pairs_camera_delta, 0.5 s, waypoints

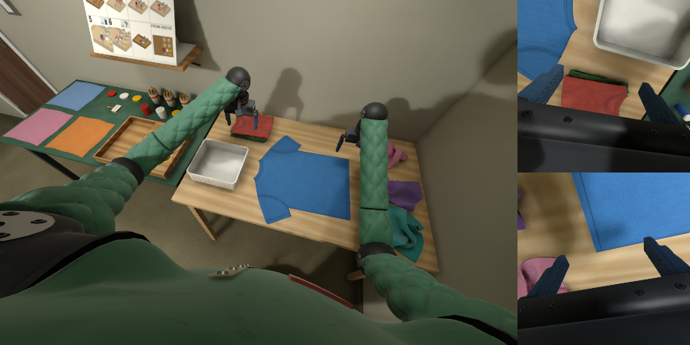R 418 -96 901, 0 55 84, -97 -19 13, 110. L -72 -212 882, 0 55 84, -97 -19 13, 110. Base. Camera 1603, 0 -55 -84

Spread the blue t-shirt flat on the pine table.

R: position x=+0 y=+0 z=+0 rotation rx=+0.1 ry=-0.1 rz=+0.0 | L: position x=+9 y=+6 z=-3 rotation rx=+0.0 ry=+0.0 rz=+0.1 | base forward=+4 left=+11 turn_left=+0.0
